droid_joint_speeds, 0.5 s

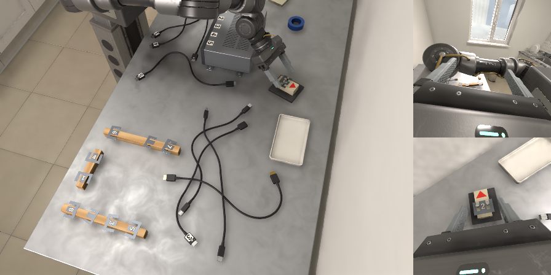R joints 100 -9 -124 86 -66 -32 15, 638 -9 55, 70 -9 -71, -12 -99 0, 68. L joints 86 20 -44 140 -48 -13 -62, 315 -79 455, -2 -100 -7, -100 2 -6, 110. Torso joints 750. Base. Camera 866 -756 940, -31 40 -86, 84 54 -6

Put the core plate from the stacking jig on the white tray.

[-0.11, 0.04, 0.08, -0.07, -0.01, -0.09, -0.13, 0.45, -0.01, 0.00, 0.00, 0.00, 0.00, 0.00, -0.01, 0.00, 0.003, 0.000, 0.000, 0.000]
